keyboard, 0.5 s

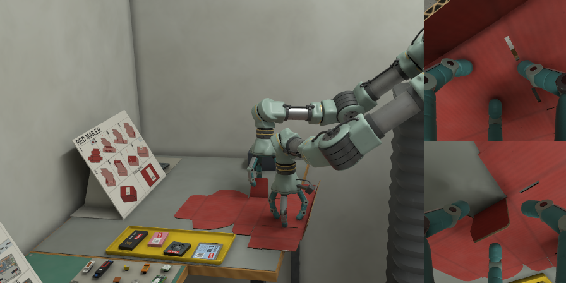R 140 678 1828, -8 99 -14, 19 -12 -97, 69, tips 0 -42 146, 37 21 146, -37 21 147. L 194 721 1611, 0 100 0, -28 0 -96, 60, tips 0 38 147, 34 -19 147, -32 -19 147. Base. Camera 1520, -1 28 96, 100 5 0

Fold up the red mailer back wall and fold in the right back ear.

R> a2 f1 s1 L> z5 thumb 0 1 -1 middle -1 -1 -1
